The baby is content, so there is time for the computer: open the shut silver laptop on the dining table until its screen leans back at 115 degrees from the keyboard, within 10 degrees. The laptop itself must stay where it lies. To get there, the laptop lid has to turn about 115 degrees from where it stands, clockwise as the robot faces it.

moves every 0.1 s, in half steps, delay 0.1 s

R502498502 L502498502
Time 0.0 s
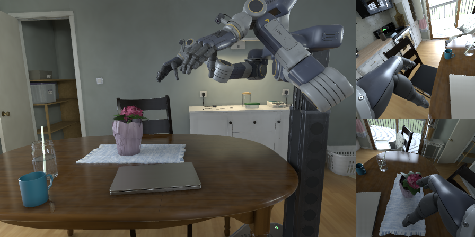C510 R486499568484590459406499535096t515488623i521606624m504606625r487607622l472604602e555492525 L515495425465592519578516561097t515512623i521394624m504394625r487393622l472396602e596509397

Rt507504501i500503499m500501500
Rt537527501i501509496m500509499r500504499
Rt558557487i503525486m500522495r499513495l497504497
Rt550582467i505530479m500539482r497528485l494509493
Rt510587453i505527478m500535479r496531480l490516486
Rt485561464i503516485r496521484l491516485
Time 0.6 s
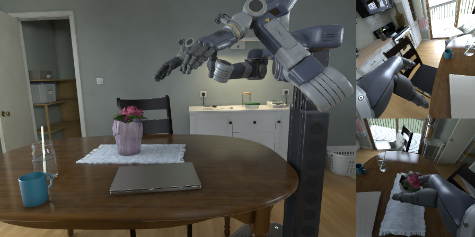C510 R486499568484590459406499535074t575540612i524627613m504630619r486621616l470607601e555492525 L515495425465592519578516561097t515512623i521394624m504394625r487393622l472396602e596509397

Rt481531482m501509492r498511489l494511489
Rt488511493l497505494
Rt492505498l498503496
Rt495503499i500501498l499503496 Lt507496501i500497499m500499500
Rl499502497 Lt537474501i501491496m500491499r500496499
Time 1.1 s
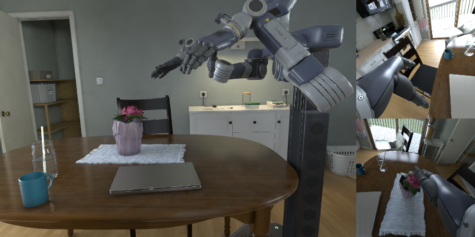C510 R486499568484590459406499535031t559602575i527643598m505654602r483645597l461621588e555492525 L515494425465592519578516561097t515512623i521394624m504394625r487393622l472396602e596509397

Rl500502497 Lt558443487i503475486m500478495r499487495l497496497
Ri500500499 Lt550418467i505470479m500461483r497472485l494491493
Ri500500499 Lt510412453i505473478m500465479r496470480l490484486
Rl499502497 Lt485439464i503484485r496479484l491484485
Ri500501499 Lm501491491r498490490l494489489
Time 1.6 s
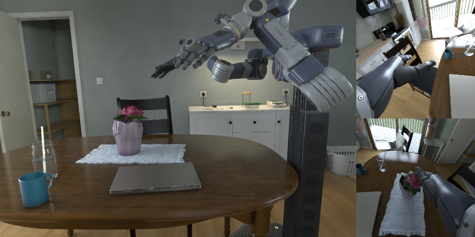C510 R486499568484590459406499535028t556604575i526640602m505654602r483645597l461621587e555492525 L515495425465592519578516561054t580429593i525366607m504356611r485366608l467389598e596509397

Ri500504495 Lr499495495l497495494
Lt492496499l498497496
R500496500502502502500 L498504504498504500500i500499498l499497496
R496492496504504502500 L488512505496512498500t496498500l499498497
R493490491506504503500i501503496 L480522506494520499500t499499499l500498497
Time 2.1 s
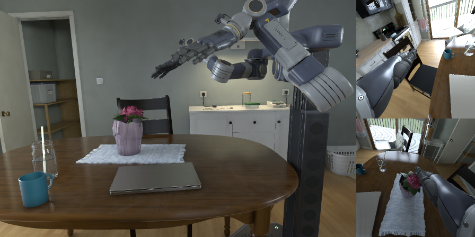C510 R486499568483590460407498536028t556604575i526640601m505654602r483645597l460621587e555492525 L515495425466592519578517560031t556397576i527357598m505346602r483355597l460378587e596509397

R493488489508504503500 L475530509492528497500i500500499l500499499
R493488487508504503500 L473534509492532497500i500500499l500498497
R493488487508506503500 L473536509492532497500
R494490484506506503500i500503496 L477540508490532497500i500499499
R494490482507504505500 L479542506490534497500i500496495e499522508
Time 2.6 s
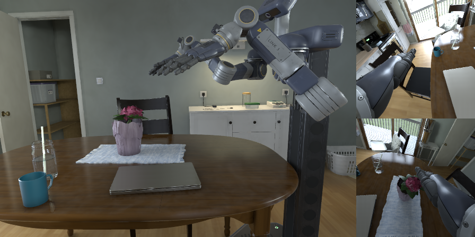C510 R483496564479592468408493540028t556604575i527640601m505654602r483645597l460621587e557494523 L508504426474594521591517537028t555396575i526361602m505346602r483355597l461378587e594516399

R494490480509502505500 L482542506490534497500e501520508
R494490479508502503500 L484542506492532497500e497520508
R494492477506504503500 L486544503492532497500e495520509
R494494477507504505500 L488546503490534497500i501497496e495518509
R494494477509502505500 L492546503490534497500e495516509
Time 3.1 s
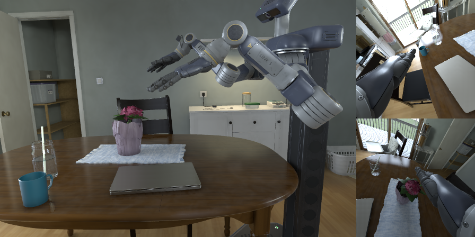C510 R480494558475594475410487542028t556604575i526640601m505654602r483645597l460621587e560497520 L503516427484597519599516504029t555396575i526360601m505347602r483355597l461379587e594522402

R495494474507502505500 L494546501490534497500e495514509
R497496474507502505500 L496546498490534497500e495510507
R497498472506500503500 L498548498490534497500i500497496
R497498472506500503500 L500550498492532497500
R499498474506500503500 L500550496492532497500
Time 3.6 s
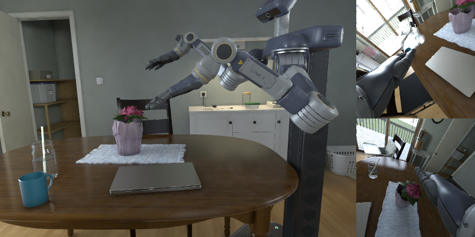C510 R478493551470594482412480542028t556604575i526640601m505654602r483645597l460621587e564501517 L501530427492599514595511470029t555396575i527360601m505347602r483355597l461379587e593525404

R499500474504500504500 L501552494490534497500
R499502474505500506500 L505552493490534497500
R501502474505500506500 L507552491490534497500
R501502474504500504500 L507554489490534497500
R501504474504500504500e515508492 L509556489490534497500e490498501
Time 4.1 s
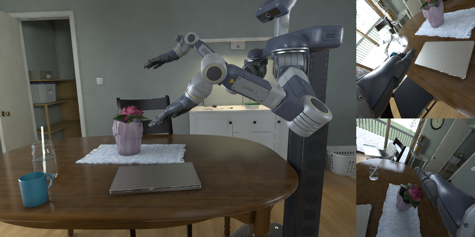C510 R477493543467593487413474541028t556604575i526640601m505654602r483645597l460621587e568505515 L501545424499600506581505441029t555396575i526360601m505347602r483355597l461379587e590528406

R501504474504500504500 L511556489490532497500
R501504474504500504500 L511556487490532497500
R503506474504498504500 L513558487489534495500
R503508474504498504500 L513558485489534495500
R502508476 L515558484490534497500
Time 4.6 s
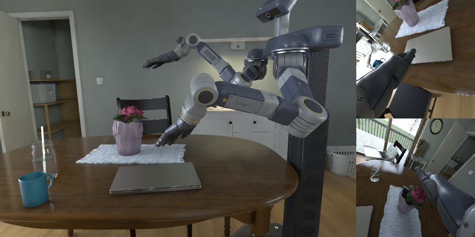C510 R477495535464593491413470539028t556604575i526640601m505654602r483645597l460621587e572509513 L504561420503600497558495418029t555396575i526360601m505347602r483355597l461378587e588528407

R504506476502498504500 L517558486490534497500
R506506475504498504500 L519558486490534497500e488498503
R506508475504498504500 L519558490490532497500e488498503
R506510475 L519554492492530497500e488502505
R506510475502498502500 L514550497494522499500
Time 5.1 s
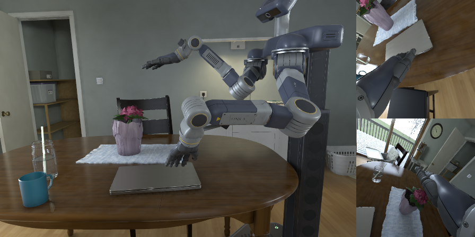C510 R477497527461592494414466537028t556604575i526640601m505654602r483645597l460621587e575513512 L508578415504599486528486405029t555396575i526359601m505347602r483355597l461378587e585529408

R506510477504498504500 L504546504
R504506483 L501532508
L501512506
hold
hold
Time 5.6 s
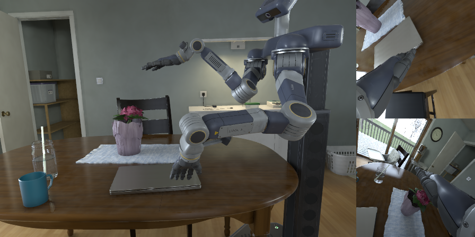C510 R477499522459591496414463535028t556604575i526640601m505654602r483645597l460621587e578516512 L509589415503599483519483403029t555396575i526359601m505347602r483355597l461378587e584532410

hold
hold
hold
R505498506 L504496504
hold
Ll499499499
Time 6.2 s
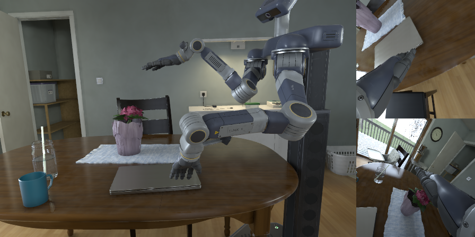C510 R478499523459591496414463535028t556604575i526640601m505654602r483645597l460621587e578516512 L509588415503599483519483403029t555396575i526359601m505347602r483355597l461378586e584532410

hold
Ll500499498
Ll500498498
R504496500
R503494494500500502500 Ll500499499
R504492483501498506500e500510504 Ll500499498
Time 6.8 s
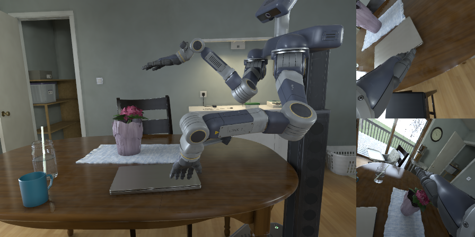C510 R478499522459591496414463535028t556604575i526640601m505654602r483645597l460621587e578516512 L509588415503599483519483403029t555396575i526359601m505347602r483355597l460377585e584532410

R504492476503498510500e497520510
R505490467503498512500e495526515
R510492455501496512500e496530517 L502498502l499499499
R513498444503494512500e496536520 Ll499498498
R518506434503492514500e496540524
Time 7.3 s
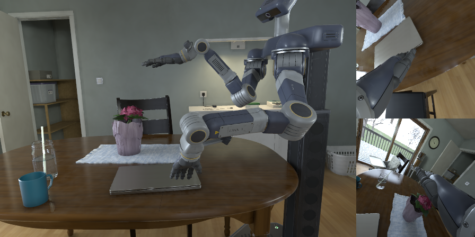C510 R479497512451587497417454532028t556604575i526640601m505654602r483645597l460621587e578521514 L509588415503599483519483403029t555396575i526359600m505347602r483355597l460378586e584531410

R523514423503490514500e499544526 Ll500498498
R532528414505488514500e499546530
R539544408505486512500e499546534
R547562405505484510500e502546538
R555582404505482506500e504546540 L502498502l500501501
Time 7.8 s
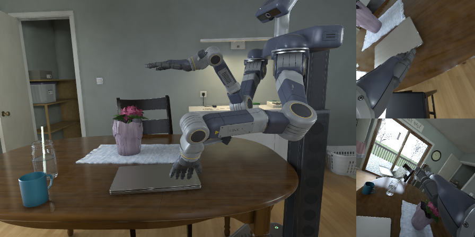C510 R486505488441581495420443521028t556604575i526640601m505654602r483645597l460621587e578534522 L509588415503599483519483403029t555396575i526359600m505347602r483355597l460376584e584532410

R565600407506480503500e506546542
R576614414506480499500e506544544
R583628427506480495500e509540545
R590640439507480493500e511538545
R596646452507480491500e512536543
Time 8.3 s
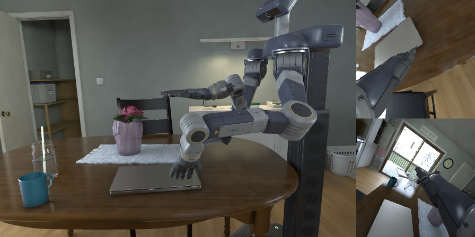C510 R505536464442581490419442502028t556604575i526640601m505654602r483645597l460621587e580546534 L509588415503599483519483403029t555396575i526359600m505347602r483355597l460377585e584531410

R599648468507482489500e514532541
R601644484507484487500e514528539
R600638496509486487500e514524537
R597628508509488487500e513520533
R592616515507490487500e513518531
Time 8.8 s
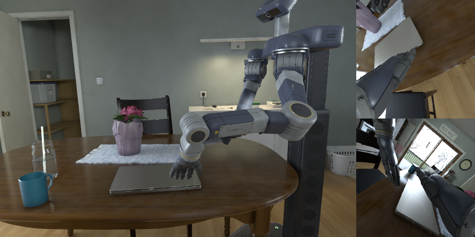C510 R533576458452587488414451485028t556604575i526640601m505654602r483645597l460621587e584555546 L509588415503599483519483403029t555396575i526359600m505347602r483355597l460377585e584532410

R583602522507492487500e513516527
R573584523505492489500e512512523
R560568522505494489500e510508519
R548552521503496492500e507506513
R534534515504498496500e503504510
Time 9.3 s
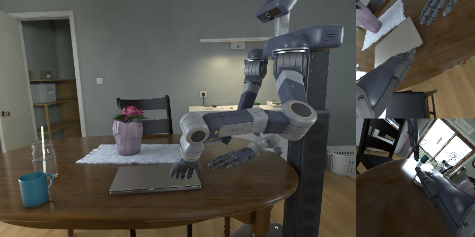C510 R553601463462592490411461477028t556604575i526640601m505653602r483645597l460621587e588559553 L509588415503599483519483403029t555396575i526359600m505347602r483355597l460377585e584531410

R519518508502498498500
hold
hold
hold
hold
hold
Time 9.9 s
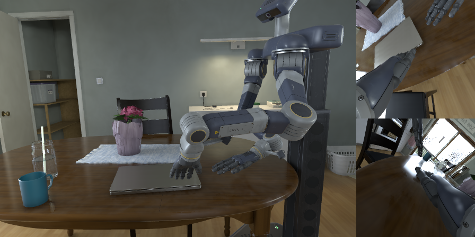C510 R557605465464593490411462476028t556604575i526640601m505653602r483645597l460621587e589560555 L509588415503599483519483403029t555396575i526359600m505347602r483355597l460377585e584532410

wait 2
R492508501 L501510506
R486520499 L501524512
R480530498 L502534518
R478536498 L500538520
R478538498 L500538524
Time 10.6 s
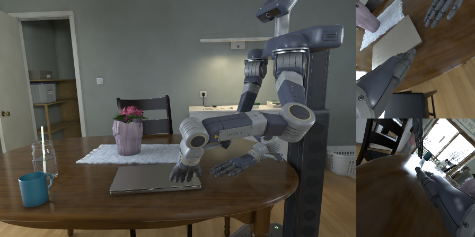C510 R553609464464593490411462476028t556604575i526640601m505653602r483645597l460621587e588560554 L509593417503599483519483403029t555396575i526359600m505347602r483355597l460377585e584534412

R480538500 L501536528
R486532499 L499526528
R490526501 L501516526e496504504
R494518501 L500508522
R498512500 L501502514500500500500
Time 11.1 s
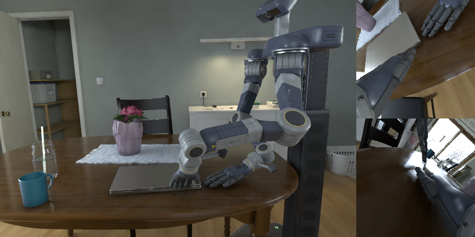C510 R548619464464593490411462476028t556604575i526640601m505653602r483645597l460621587e587558551 L509602424503599483519483403029t555396575i526359600m505347602r483355597l460377585e583537415

R500506502 L501498508
Ri501502497m500501499 L501498506
Ri501502497m499500500 Lm500498498
Ri501502497m500500499 Li500500499m500497497
Ri501502497m500501499 L502498504
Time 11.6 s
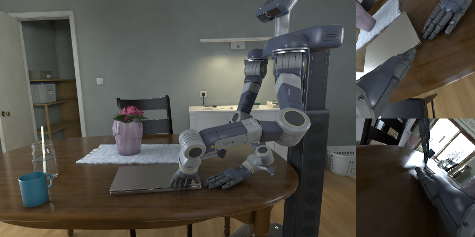C510 R548620463463592490411462476030t556604575i526643598m504654602r483645597l460621587e587558550 L508602425503599483519483403028t555396575i526359600m505349604r483355597l460377585e583538415

Ri501501496 L502502504
Ri501501496m500499501 L503506506i501496495
R500500502i500499499m500499500 L502510504m499499498
L502514502m499499498
Ri500500501m500499501 L502516502m499498497
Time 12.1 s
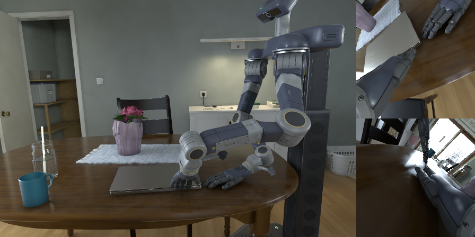C510 R548621464463593490411462476030t556604575i527643595m504654600r483645597l460621587e587558550 L509603425503599484520484403029t555396575i527360601m505347602r483355597l460377585e583538416

Ri500500501 L502518502i500497496m499499498
Rm500499502r499499501 L504522502
Ri500500501 L504524504m499500500
L504524504m499503505
Rr500499501 L506526503m499505507
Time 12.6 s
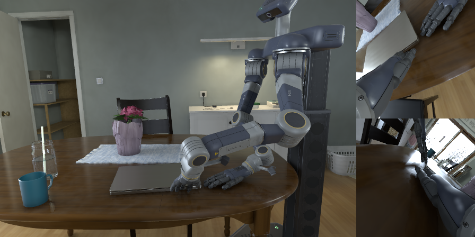C510 R548620464463593490411462476030t556604575i527644596m504654601r482645597l460621587e587558550 L509606423502599487520487403032t555396575i526359601m504341594r483355597l460377585e583539416

R500500502r500499502 L506526503
L506528501m500507510
Rr500500501 L506528501m501508511
L506530501m501510514
Rr500500499 L506532499i501498497m502512516
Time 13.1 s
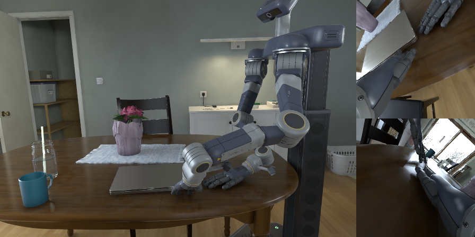C510 R548620464463592490411462476030t556604575i527644596m505654601r482645598l460621587e587558550 L510609422501600490520490403035t555396575i526357598m503336586r482355597l460377585e583540417

Rm500498501r500499500 L508534499
L508534499i501500498m502515521r500501501
Rm500498502 L508534497i501503502m503518524r500502502
Rm500498503 L508534497i501501500m503520526
Li501504502m503522528r500503503
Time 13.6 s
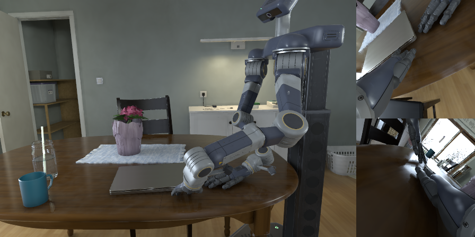C510 R548620464463592490411462476030t556604575i527644596m505653602r482644599l460622587e587558550 L510611422499600493521493402037t555396575i526355595m503335584r482353595l460377585e582540418

Rm499499502r500501498 Li501502500m504524529r500503504
Li501502500m504526531
R498502502m500499501r500501497 Li501500498m504528532
R496496504r500502497 Li501502500m504530534r500504505
R494492505r500502496 Li501502501m504532535
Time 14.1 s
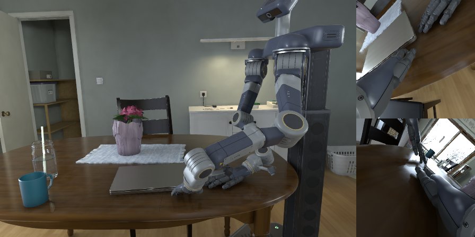C510 R548620464463592490411462476030t556604575i527644596m504653603r482644599l460622587e587558550 L510611422499600494521494402037t555396575i527355592m503335584r482353595l460377585e582540418

R488492503m499500500r500503495 L510530495i500502504m505534536
R486494499m500501499r500503496 L510530495m505534536
R488496497 Li499501503
R488498499 L510530495i499501503r500504504
R490498499 Lm506533535
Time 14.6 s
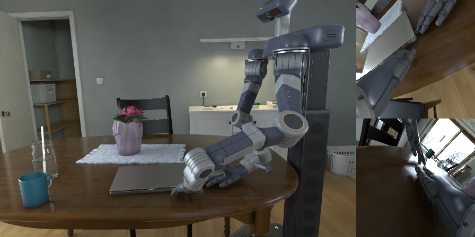C510 R545619464464593490411462476030t556604575i527644596m504653602r483644599l460622587e586558551 L510611422499600494521495402036t555396575i528356595m503335585r482354597l460377585e583540418

R490498501 Li499502503r500504504
R490496501m500501499 Li499502503r500504505
R488494501m500502498 L510532495i499502503
R488494499500502500500 Lm507533534r500504504
R488496499500502502500m500502497 Lr500503503
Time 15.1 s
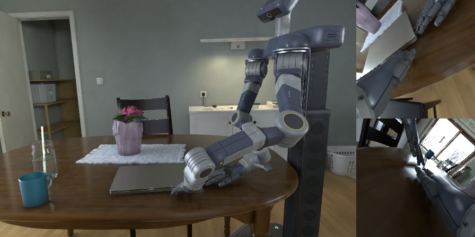C510 R544618464463592490411461476028t556604575i527644596m505650606r483644599l460622587e586558551 L510611423499600494521495402036t555396575i527356596m503336586r482355598l460377585e583540418

R488496499498500504500 L510534495r500503503
R486496499497500506500 Li499502503
R486500499497500510500m499506493 L510534497m508533534
R486502497495500515500m499508492 Li499504504
R488500497497500510500m499509490 Li500502502
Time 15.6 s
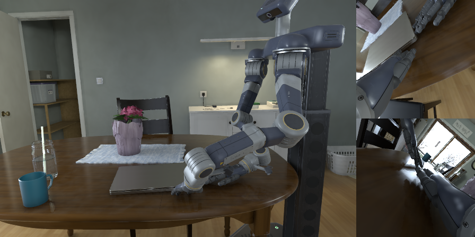C510 R542618464455589488414454477025t556604575i527644596m505645610r483644599l460622587e586558550 L510611423498600495521495402036t555396575i526356597m503336587r482356598l460377585e583540418

R490498499498500504500m499511489 Li499505505m508532533
Rm499511488 L510534495i500501500
Rm499513486 Lm508532532
L510534495i500500499r500502501
R486498497497502508500m498514485 Li500500499m509532532
R482500498496502517500m498515483 Li500500498
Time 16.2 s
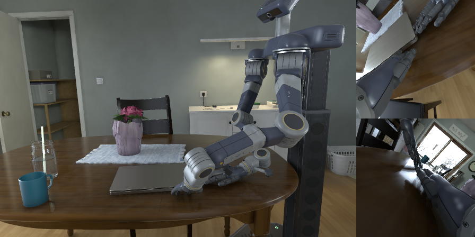C510 R542618463453587487416451477026t556604575i527644596m505646609r483644599l460622587e586557549 L510610423499600495521496402035t555396575i527358598m504337588r483357599l460377585e583540418

R480498498496500517500 Li499500498r499500501
R481492496495500513500m498519476 L510534497i499500497
R482490498495502511500m498520474 Li499499496
R482492498497502510500m498520473 Li499501499r500501501
Rm498518474 Li500500499
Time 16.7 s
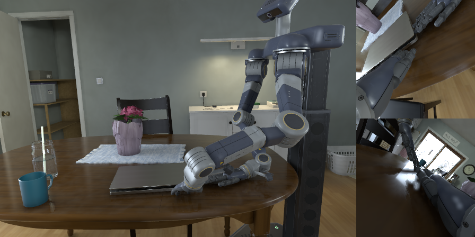C510 R540619463445582485421443478027t556604575i527644596m504648608r483644599l460622586e587556547 L510610423499600495522495403035t555396575i526357596m504337588r482356599l460377585e583540418

R484494500497502508500m499514479 Li500501503
R484492500497502510500m499514478 L510534497m508532532r500500501
Rm499513479
R488490501497502510500m498512479 Li501500501r500501500
R488488501m499511481 Li501500500r500503503
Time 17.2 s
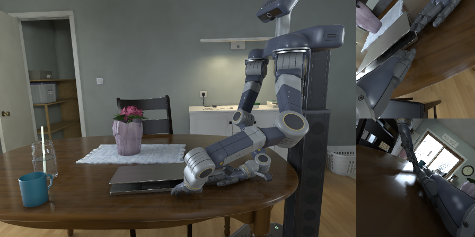C510 R539618462444581485422442478031t556604575i527644596m504656599r483644599l460622586e587556546 L510611423499600495522495403035t555396575i526357597m505337587r482355598l460377585e583540418

R488484501497502510500m498509484 Lr501505504
R488480499m498508487 Lr500500499
R490478499497500508500m497507488 Lm507532532r500499498
R494476499497500510500m497508488 Lr499499497
R496480500m497509485 Lr499499497
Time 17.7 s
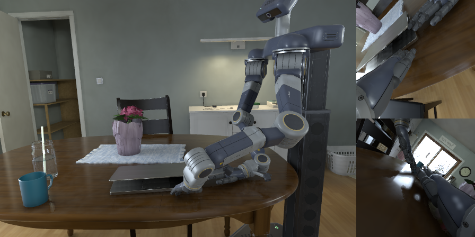C510 R537616463441579484424439479031t556604575i527644596m505656599r483644599l460623586e586556546 L509611423498600495522496402035t555396575i527356596m505337588r483356599l460377585e583540418

Rm498510486 Lr499500497
Rm498510486l500501498 Lm506532532
Rm498511484 Lr499500497
R500492500496500502500m498509487 Lr500500498
R498490496490500499500m498509485 Li499501501r500501502
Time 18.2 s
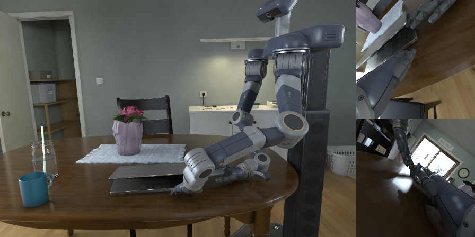C510 R537615462439578484425437479030t556604575i527644596m504655600r483644599l460622587e586556546 L509611423499600495522495403036t555396575i527356596m505336587r482356596l460377585e583540418

R493490495485500493500 Li499501502r500500502
R492486497483500492500 Lm505533533r500500502
R492480497481500490500m498508488l500502498
R492474499481502490500 Li500503503r501501502
R492468501481502490500l500502497 Li500504504
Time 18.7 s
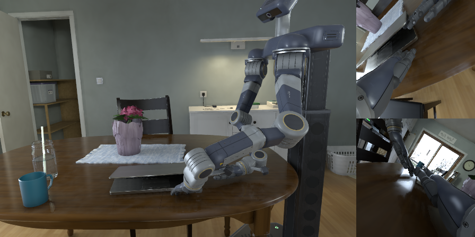C510 R536613460446580474420441486030t556604575i527644596m504655601r483644599l460622587e585557550 L509611423499600495522495403036t555396575i526356596m505336587r482355597l460377585e583540418

R494460503481500490500m497509485 Li500503503r501500501
R496450504479502490500m497509485e495508535 Li500501501
R499446506479502490500m498508487 Lr500500499
R499444508477502492500m498508488l499502498 Lm505533533r500501500
R497438512473504493500m498507488 Li501502501r500499499
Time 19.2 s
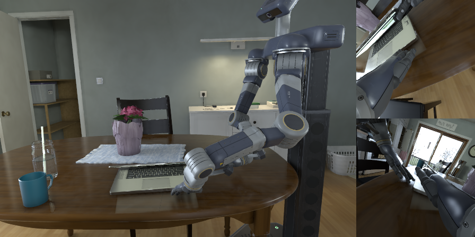C510 R536602459454579460414448495031t556604575i527644596m504656598r483644599l461622587e584559558 L510611423499600495522496403036t555396575i526356596m505336587r483355597l460377585e583540418

R496430517469504491500m499507489l499502497 Lr500501501
R496426520467504489500 Lr500501501
R495424527465504489500l500500499 Li500500501
R493422531463506490500m500507490l500499501
R491424535463508490500
